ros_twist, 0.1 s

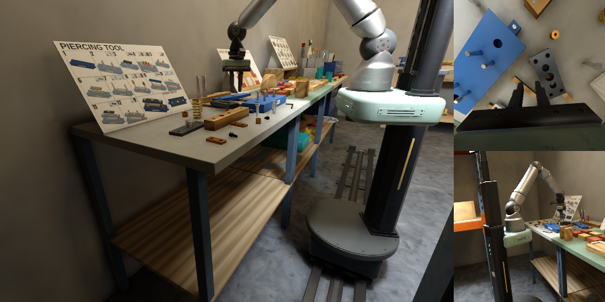R 575 17 902, 2 3 -100, 89 46 3, 24. Base. Camera 421 1015 1020, 18 -91 -38, -98 -19 -3

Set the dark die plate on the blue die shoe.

twist: {linear: {x: 0.129, y: 0.069, z: -0.025}, angular: {x: -0.11, y: 0.07, z: 0.98}}
gripper: {position: 0.024}
cmd_vel: {linear: {x: 0.000, y: 0.000}, angular: {z: 0.00}}
